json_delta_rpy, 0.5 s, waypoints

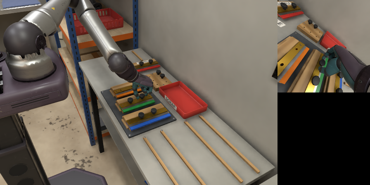R 466 -6 904, 0 0 -100, 100 0 0, 17, tips 14 24 125, 17 67 125, 6 45 69, -10 42 62, -22 41 55. Base. Camera 76 -731 1552, 36 71 -61, 89 -46 0

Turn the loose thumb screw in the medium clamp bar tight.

{"arm": {"position": {"x": 0.1, "y": -0.3, "z": 0.0}, "grip": 0.00, "thumb": {"thumb_x": -9.2, "thumb_y": 16.5, "thumb_z": -0.8}, "index": {"index_x": 9.5, "index_y": -16.6, "index_z": -2.4}, "middle": {"middle_x": 0.0, "middle_y": 0.0, "middle_z": -0.8}, "ring": {"ring_x": 0.0, "ring_y": 0.0, "ring_z": 0.1}, "little": {"little_x": 0.2, "little_y": 0.0, "little_z": 0.1}}}
